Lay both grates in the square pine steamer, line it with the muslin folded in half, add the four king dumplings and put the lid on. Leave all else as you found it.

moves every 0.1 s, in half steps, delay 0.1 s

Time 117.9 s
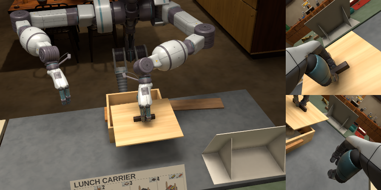C535 R386727584500600500539500408024t521535653i530580655m506580654e307659699 L491735554500600499486501599012t521461654i529429655m506429654e578674651

L469502605e525500514
L469504605e520500511
L469506605e513504508
L470500600e511502506
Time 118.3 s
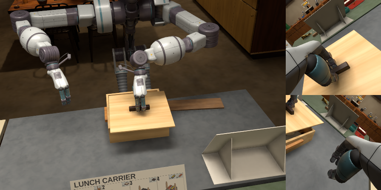C535 R386727584500600500539500408024t521535653i530580655m506580654e307659699 L484736577500600499486501599012t521461654i531430655m506428654e584674655

L473500592e505502503
L479502570e502502502
L484500547502502500500
L492502526
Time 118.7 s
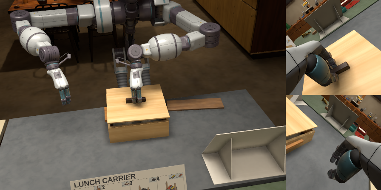C535 R386726584500600500539500408024t521535653i530580655m506580654e307659699 L480736594500600499486501599012t521461654i531430655m506428654e586675656

L497500509
hold
hold
hold
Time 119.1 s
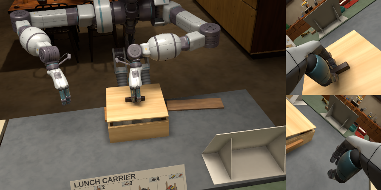C535 R386727584500600500539500408024t521535653i530580655m506580654e307659699 L479737596500600500486500599012t521461654i531430655m506428655e586675656

hold
L498496502
Lt504472490i498518493m501511495
hold
L500496500
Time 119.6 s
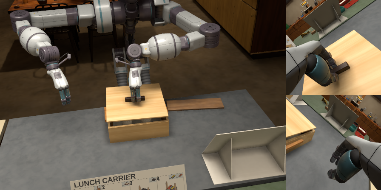C535 R386727584500600500539500408024t521535653i530580655m506580654e307659699 L479736596500600500486500599012t521461654i531430655m506428655e586675656

hold
hold
L501512496
L501524494498500500500
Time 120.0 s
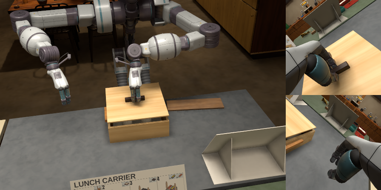C535 R386726584500600500539500408024t521535653i530580655m506580654e307659699 L479736596500600500486500599012t522461654i531429655m506429654e586675656

L501528496
L500520498e500506500
L500514500
L500510500
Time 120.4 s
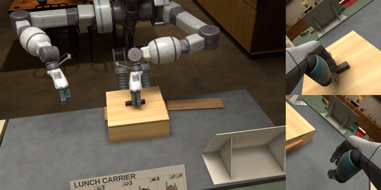C535 R386727584500600500539500408024t521535653i530580655m506580654e307659699 L479742595500600499487501599012t522461654i531429655m506429654e586678656

L500510502
L500508500
L500506500
hold
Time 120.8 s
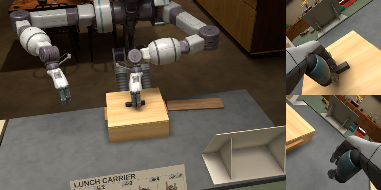C535 R386726584500600500539500408024t521535653i530580655m506580654e307659699 L479744595500600499487501599012t522461654i531429655m506429654e586679656

hold
L500498498m500512494
hold
L500498500
hold
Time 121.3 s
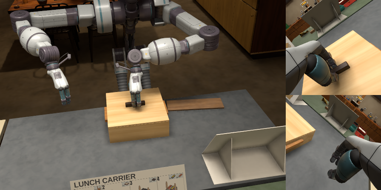C535 R386727584500600500539500408024t521535653i530580655m506580654e307659699 L479744594500600499487501599012t522462654i531429655m506429654e586679656

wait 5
L500500500t502478494i499514495m500509496
Lt501493498i500505498m500503498
Lt500501500i500499500m500499500
hold
Li500499500m500499500
Lt500500499i500499500m500499500
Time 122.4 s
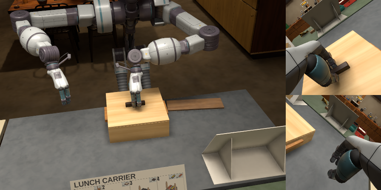C535 R386726584500600500539500408024t521535653i530580655m506580654e307659699 L479744595500600499486501599016t521464654i531427655m506427654e586679656

L500500500t500502500i500497500m500497500
Lt500505500i500491500m500492500
Lt500508500i499487499m500490500
Lt500504499i499491499
Lt500500499i499496499
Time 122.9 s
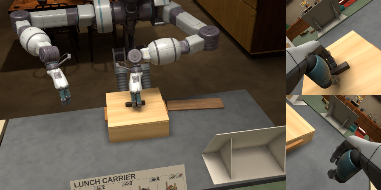C535 R386726584500600500539500408024t521535653i530580655m506580654e307659699 L479744595500600499486501599031t521470654i530417655m506419654e586679656

hold
L500496500t500498500i500501500
L500482500
L502462500
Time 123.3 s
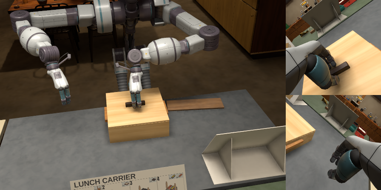C535 R386727584500600500539500408024t521535653i530580655m506580654e307659699 L479743595500600499486501599032t521468653i530416654m506416654e586679656

L502436502e508464501
L506416501e511450502
L522406500e522446511
L545410501e536450522
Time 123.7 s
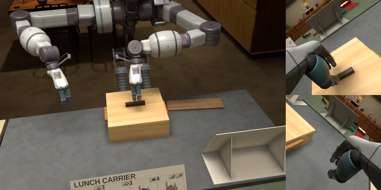C535 R386726584500600500539500408024t521535653i530580655m506580654e307659699 L480728595500600499487501599031t521468653i530416654m506416654e587672656

L571428502e557462539
L590448503e569472551
L594468503e572484557
L587480502502500500500e564494554
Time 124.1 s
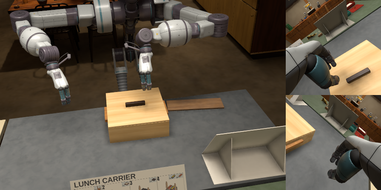C535 R386727584500600500539500408024t521535653i530580655m506580654e307659699 L496714595500600499487501599031t521468653i530416654m506416654e598664664

L569488501e546496543
L547494502e532498531
L522496500
hold
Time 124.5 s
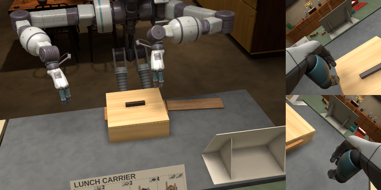C535 R386726584500600500539500408024t521535653i530580655m506580654e307659699 L509712596500600500486500599031t521468653i530416654m506416654e609663674

hold
hold
L500500500
hold
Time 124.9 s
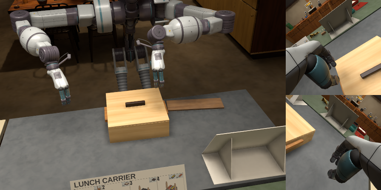C535 R386727584500600500539500408024t521535653i530580655m506580654e307659699 L509712596500600500486500599031t521468653i530416654m506416654e610663674

hold
hold
hold
hold
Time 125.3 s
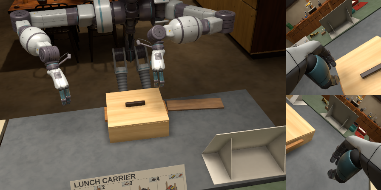C535 R386726584500600500539500408024t521535653i530580655m506580654e307659699 L509712596500600500486500599031t521468653i530416654m506416654e610663674

hold
hold
hold
hold
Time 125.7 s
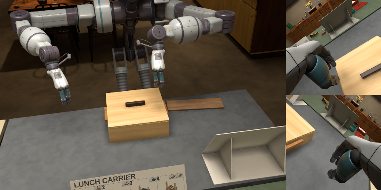C535 R386726584500600500539500408024t521535653i530580655m506580654e307659699 L509712596500600500486500599031t521468653i530416654m506416654e610663674

done
